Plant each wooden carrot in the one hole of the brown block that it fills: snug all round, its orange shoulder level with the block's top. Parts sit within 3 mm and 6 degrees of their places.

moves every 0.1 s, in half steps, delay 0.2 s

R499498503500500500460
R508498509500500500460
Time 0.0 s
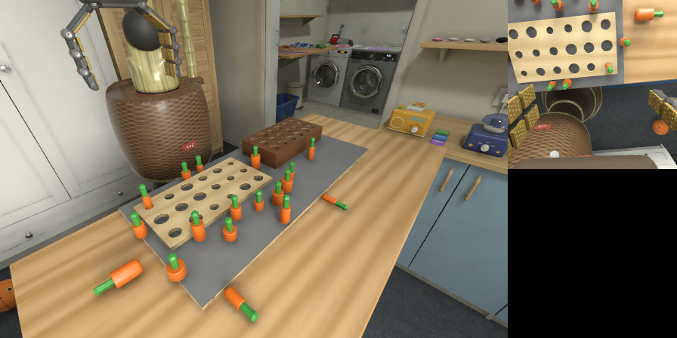C533 R443526361500600501428500431132e414403447

R522500517500500500460
R545504532501498502500
R569510550504498502500
R585514561504498502460
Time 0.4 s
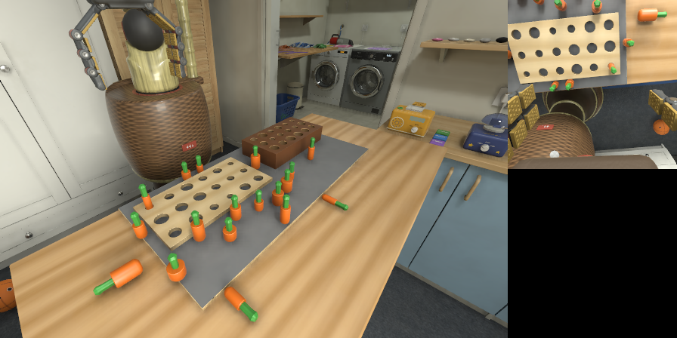C533 R446527363499600501428500431131e415403448

R590516565504498502460
R591514567504498502460
R591514567505498501460
R590514565504498500460
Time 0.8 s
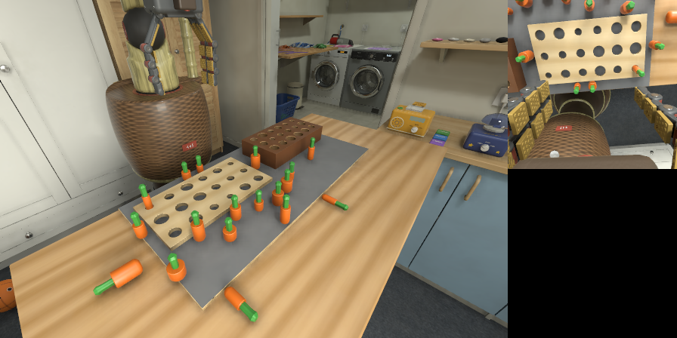C533 R464530375496600503429499430100e420403449

R592514564504496500460
R592514564505496501460
R592514564505498501460
R591514562504498500465
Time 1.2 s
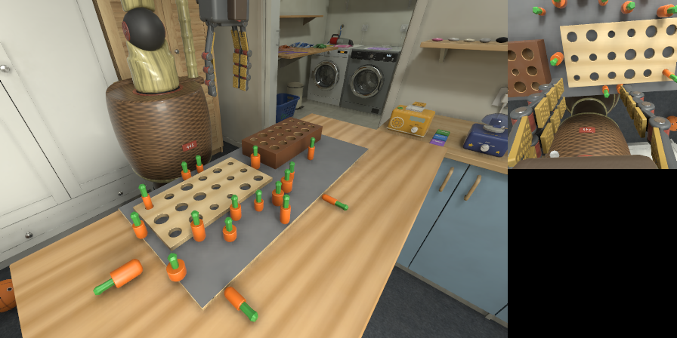C533 R484534388494600505431499428068e428405448

R589512563504498500500
R589512563505498501500
R591514562504498502500
R593514561503498501500
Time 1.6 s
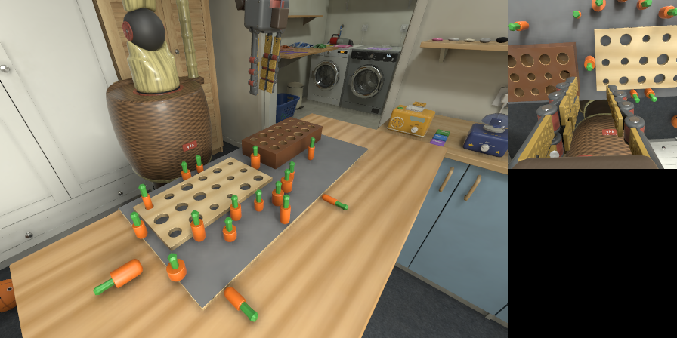C533 R504537401491599508432499427032e438408448

R592514564504498500500
R588512562505498501500
R584512559505498501500
R568510548
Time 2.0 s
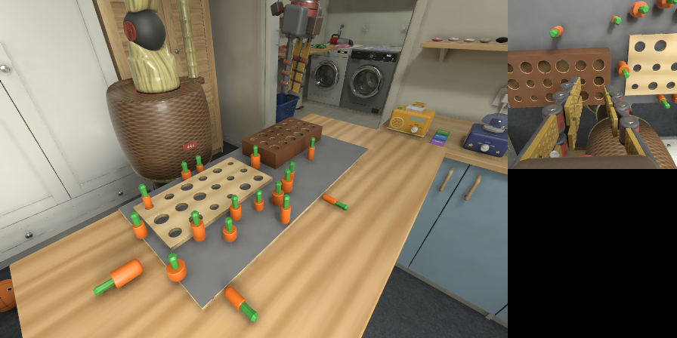C533 R522540412488599509433499426029e452413448

R545506532502500499500
R521500515502500499500
R506496506
hold
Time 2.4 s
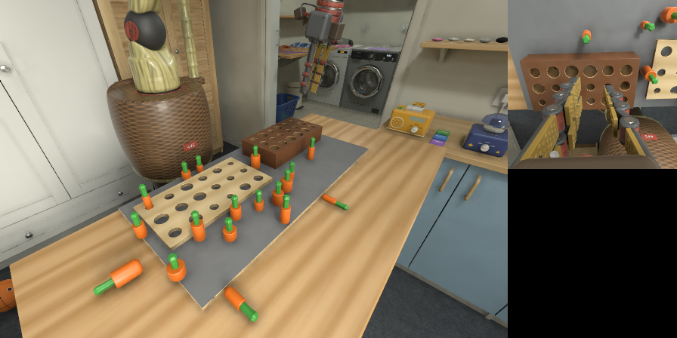C533 R538543422486598511433499425029e463418449

hold
hold
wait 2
R495494499
hold
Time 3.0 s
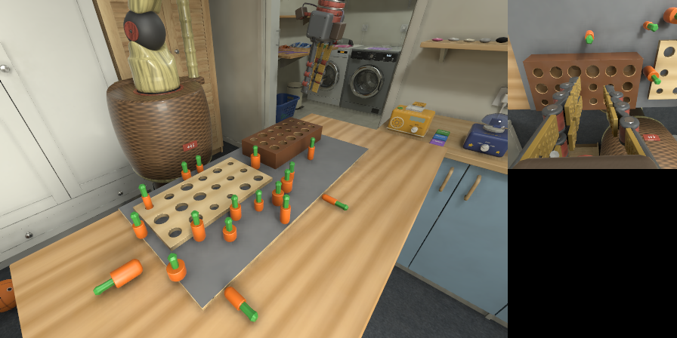C533 R538543422487598511433500425029e464419449

hold
hold
R500500519
R501504541
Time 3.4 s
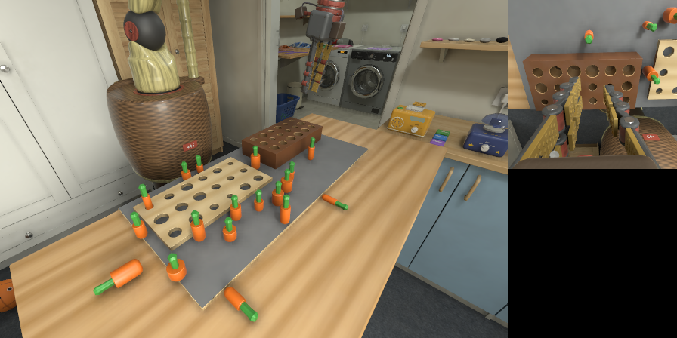C533 R538543422487598511433500425029e463419449

R503510571500498500500
R504514588
R501510576
R501504548502498499500
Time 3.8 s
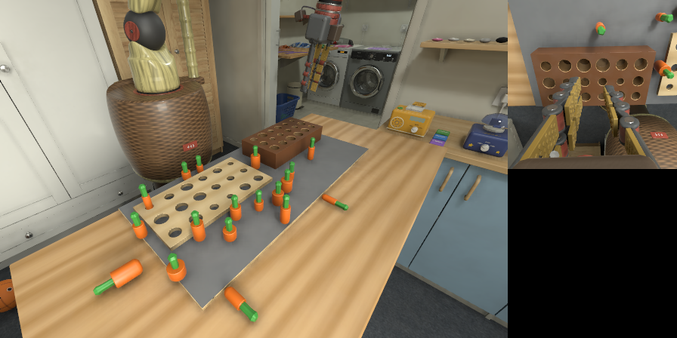C533 R539545433486598511434499425029e464418452

R499500522
R497500507502500499500
hold
hold
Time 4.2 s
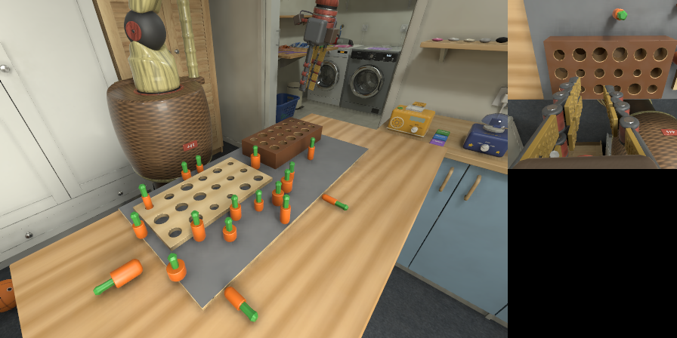C533 R540547442487598511435500424029e465418457

hold
R497496499
R494498490500504500500
R490500476499514498500
R486504457499524498500
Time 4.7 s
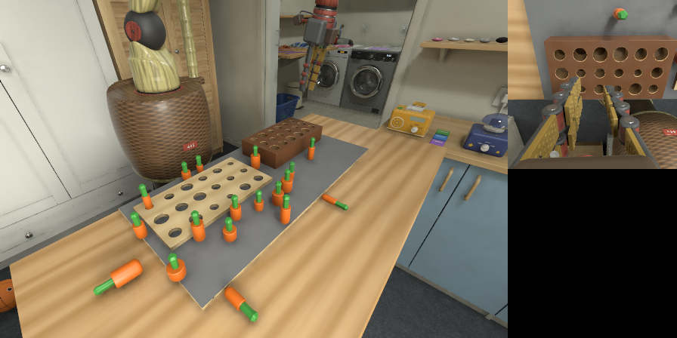C533 R540547442487598511434500425029e465418457

R482506443498534497500
R479508433496538498500
R480508431496538498500
R480508431496538498500
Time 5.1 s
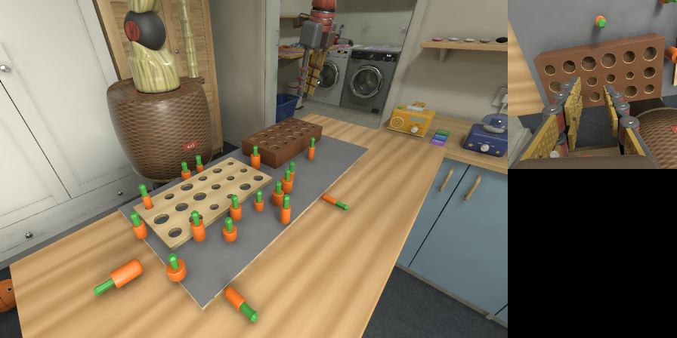C533 R538548434490599513423500436029e463418453

R479508433496540498500
R479508433496540498500
R479508433495540499500
R480508431496538500500
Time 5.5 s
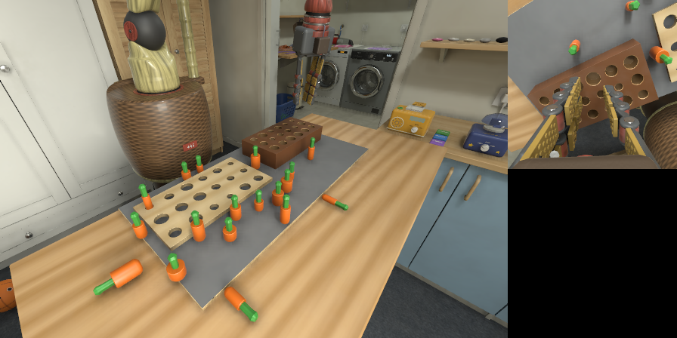C533 R533551418495599513407500464029e460418447

R478508432496538500500
R480508431496540500500
R479508433495540499500
R479508433495538499500
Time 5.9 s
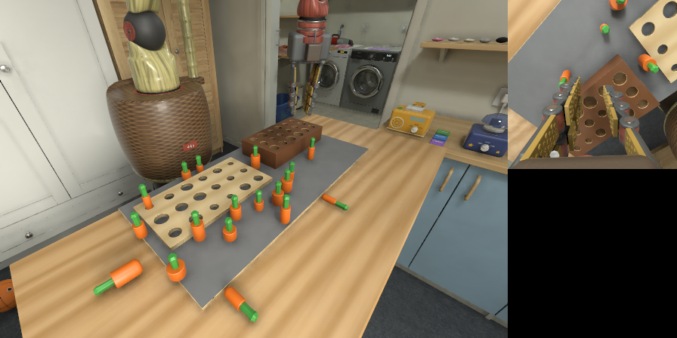C533 R529553403499599511400500492029e458419441

R478508432496538500500
R478510432496540500500
R480510431496540500500
R479508433496538500500
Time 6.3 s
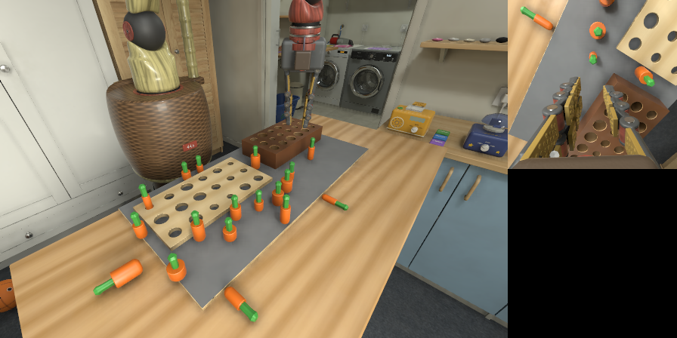C533 R525556389501600508402500521029e457421435

R479508433496538500500
R478508432496540500500
R478508432497540502500
R478508432497538502500
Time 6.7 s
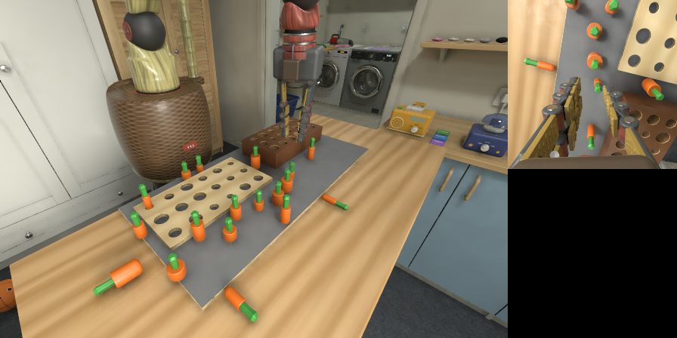C533 R520559375503600505412500548029e456424428

R481508432497538502500
R479510433497538502500
R478508432495540503500
R478510432495540503500
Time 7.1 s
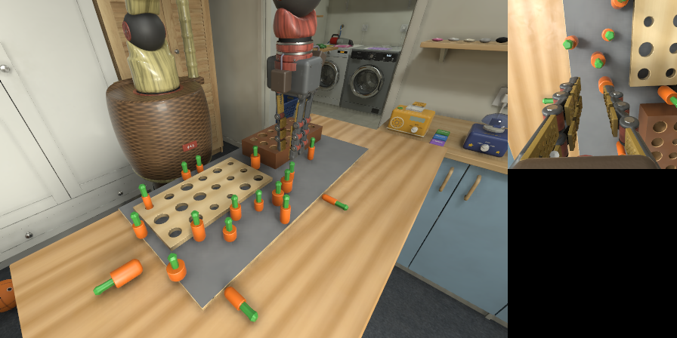C533 R516561362502600503427499568029e456428421

R479510433497540502500
R479512433497538502500
R479512433497538502500
R479512433498538504500
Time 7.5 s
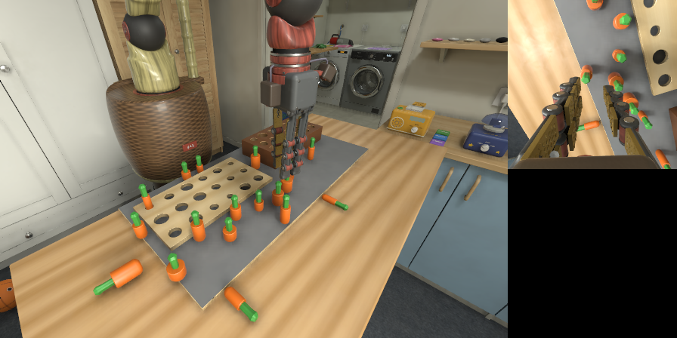C533 R511564346500600501453499588029e456433413

R479512433498540504500
R480514435498540504500
R480514435499538503500
R480514435498538501500
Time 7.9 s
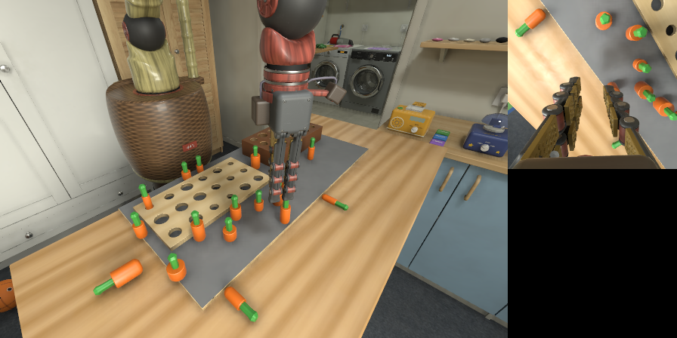C533 R507567332497600500480499598029e456439405

R478516436498540504500
R481518437498540504500
R481520437499538503500
R481522437499538503500
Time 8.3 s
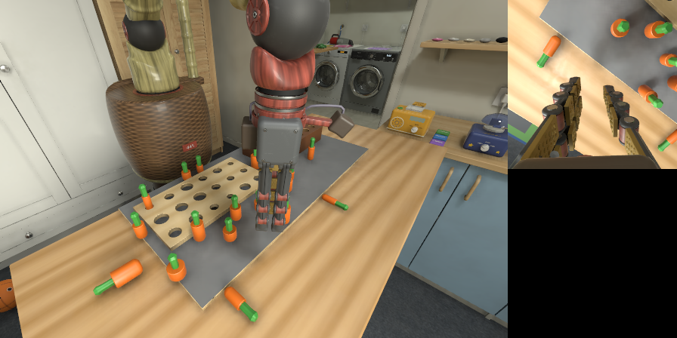C533 R503571318495600501509499600029e456448396

R479524438499538503500
R481528441499538503500
R482532443499540503500
R485538448499540503500
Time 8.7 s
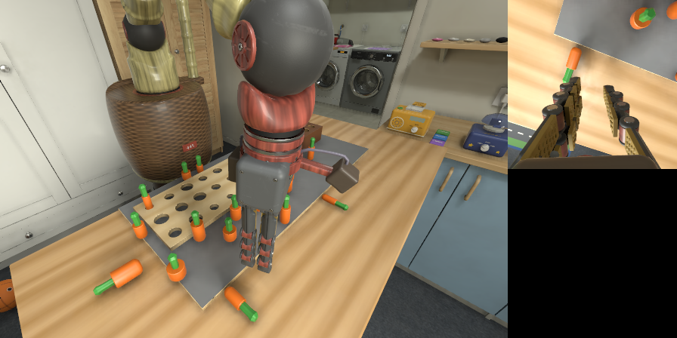C533 R499577304493600504537499593029e456461387

R487548459499538503500
R489550474499532503500
R496542489498522501500
R500526500500510500500
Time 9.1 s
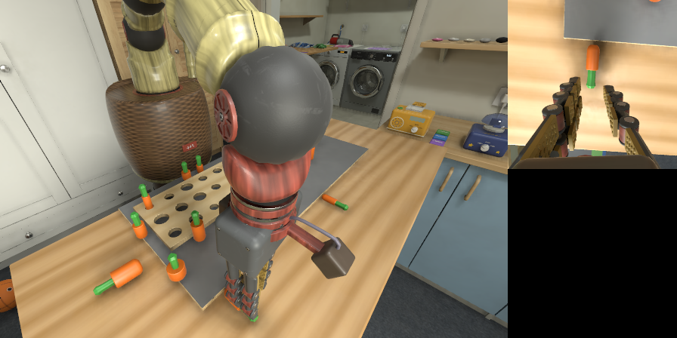C533 R495587294492599507561500579029e455477378

hold
hold
R499496505497500499500
hold
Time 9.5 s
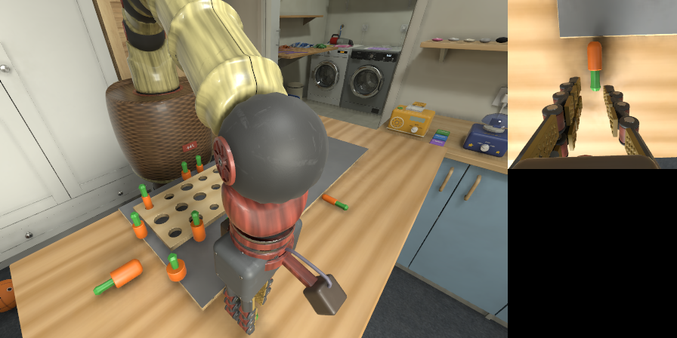C533 R495592292492599508567499574029e455485376

hold
R499494503500500500500
hold
hold
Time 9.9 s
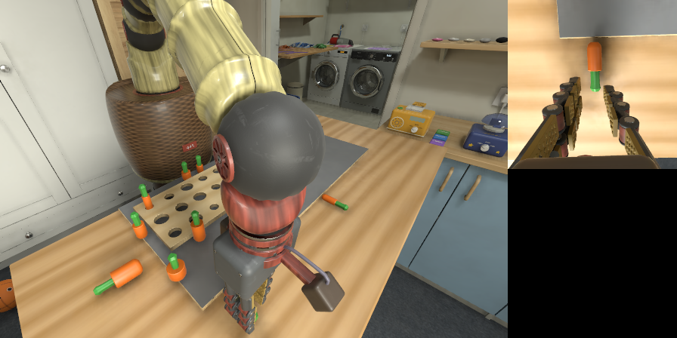C533 R495592293492599507567500574029e455484376

R500498504
R502502503
R504506502
R502508503
R502510503
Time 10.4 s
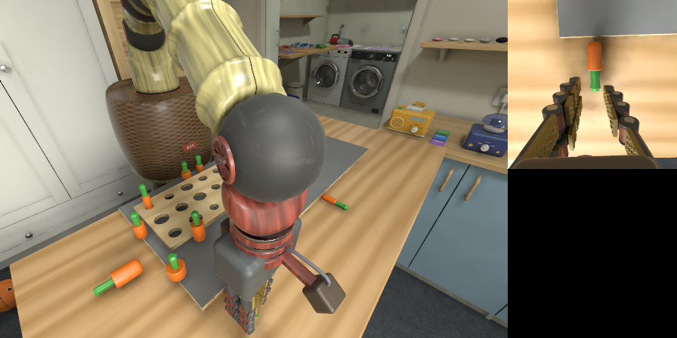C533 R495592293492599507567500574029e455485376

R502508503
R502506503500502500500
R502506503
R500508504
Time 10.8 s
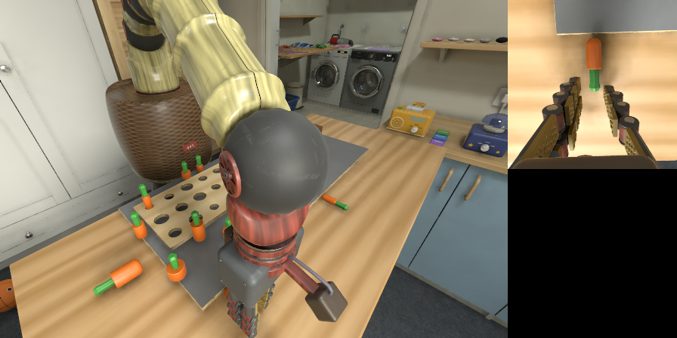C533 R496595292492599507567500574029e456488376

R500508504
R500506504
R499506505
R499508505
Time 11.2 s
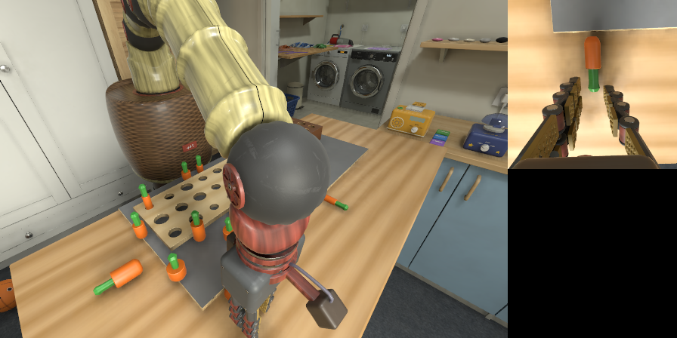C533 R496597292492599508568500574029e456491375

R498508504
R498508504
R498506504
R499506505
